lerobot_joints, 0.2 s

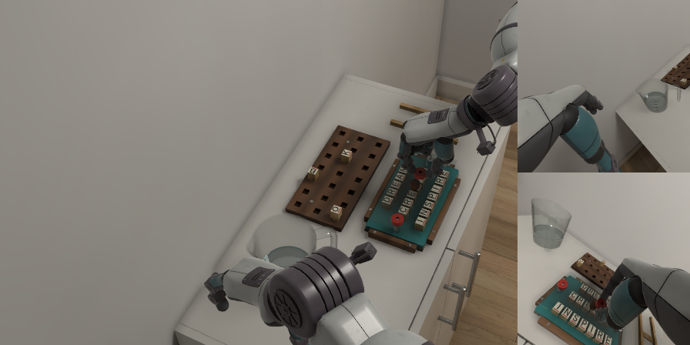R joints 133 36 -90 134 57 -83 85, 593 37 107, 3 2 -100, 96 28 4, 7, tips 21 38 153, 23 77 155, 9 55 79. L joints 89 109 -30 115 101 -71 15, 537 570 307, 0 1 -100, -100 0 0, 119, tips 22 14 152, 30 -130 154, 6 -130 154. Torso joints 277. Camera 138 923 1242, 48 -45 -75, -76 -64 -9
{"right_j1.pos": 132.9, "right_j2.pos": 35.7, "right_j3.pos": -90.5, "right_j4.pos": 133.8, "right_j5.pos": 57.3, "right_j6.pos": -83.5, "right_j7.pos": 84.9, "right_grip.pos": 6, "right_thumb_x.pos": 21.1, "right_thumb_y.pos": 38.2, "right_thumb_z.pos": 153.0, "right_index_x.pos": 23.5, "right_index_y.pos": 77.0, "right_index_z.pos": 154.9, "right_middle_x.pos": 8.8, "right_middle_y.pos": 54.9, "right_middle_z.pos": 79.0, "left_j1.pos": 89.5, "left_j2.pos": 109.0, "left_j3.pos": -30.3, "left_j4.pos": 115.3, "left_j5.pos": 101.3, "left_j6.pos": -70.6, "left_j7.pos": 15.5, "left_grip.pos": 100, "left_thumb_x.pos": 21.5, "left_thumb_y.pos": 13.7, "left_thumb_z.pos": 151.9, "left_index_x.pos": 29.9, "left_index_y.pos": -129.7, "left_index_z.pos": 153.6, "left_middle_x.pos": 5.8, "left_middle_y.pos": -130.2, "left_middle_z.pos": 154.5, "t1.pos": 276.7}

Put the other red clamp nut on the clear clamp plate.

{"right_j1.pos": 132.8, "right_j2.pos": 42.6, "right_j3.pos": -90.6, "right_j4.pos": 134.2, "right_j5.pos": 58.1, "right_j6.pos": -80.2, "right_j7.pos": 78.8, "right_grip.pos": 0, "right_thumb_x.pos": 22.2, "right_thumb_y.pos": 46.2, "right_thumb_z.pos": 150.8, "right_index_x.pos": 24.6, "right_index_y.pos": 68.3, "right_index_z.pos": 152.7, "right_middle_x.pos": 8.8, "right_middle_y.pos": 54.9, "right_middle_z.pos": 78.9, "left_j1.pos": 89.3, "left_j2.pos": 108.9, "left_j3.pos": -30.2, "left_j4.pos": 115.2, "left_j5.pos": 101.2, "left_j6.pos": -70.7, "left_j7.pos": 15.5, "left_grip.pos": 100, "left_thumb_x.pos": 21.5, "left_thumb_y.pos": 13.7, "left_thumb_z.pos": 151.9, "left_index_x.pos": 29.9, "left_index_y.pos": -129.7, "left_index_z.pos": 153.6, "left_middle_x.pos": 5.8, "left_middle_y.pos": -130.2, "left_middle_z.pos": 154.5, "t1.pos": 276.6}
